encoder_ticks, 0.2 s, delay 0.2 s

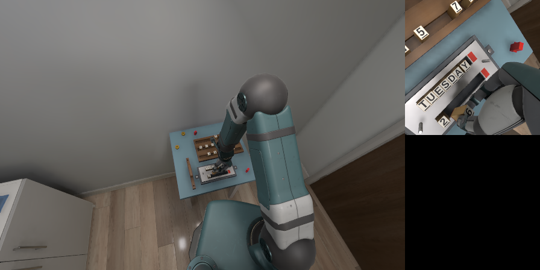R joints -30 45 126 18 87, 337 199 80, -43 45 -79, 35 -72 -60, 2, tips 16 35 124, 17 59 125, 6 45 63. Torso joints 760. Base. Head 14 56. Camera 8 191 899, 54 14 -83, 25 -97 0
1708,2557,3478,2255,3043,2,16,35,124,17,59,125,6,45,63,760,0,0,2048,2212,2686

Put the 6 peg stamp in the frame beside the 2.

1705,2601,3462,2233,3057,0,18,50,119,19,45,120,6,44,63,760,0,0,2048,2212,2686
